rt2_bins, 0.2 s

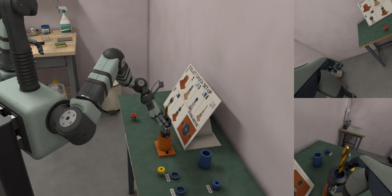R 507 -259 166, 38 -43 -82, -75 -66 0, 43, tips 13 12 105, 20 68 105, 5 67 105, -9 36 47. L 304 421 372, 0 0 -100, -100 0 0, 81, tips 13 10 103, 18 -89 104, 3 -89 105, -11 -90 102. Base. Camera -332 -832 895, 67 54 -51, 63 -77 1

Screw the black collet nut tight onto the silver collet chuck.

0 128 128 128 128 128 146 116 127 118 129 128 133 128 128 133 129 128 128 128 128 128 128 128 128 128 0 128 128 128 128 128 128 128 128 128 128 128 128 128 128 128
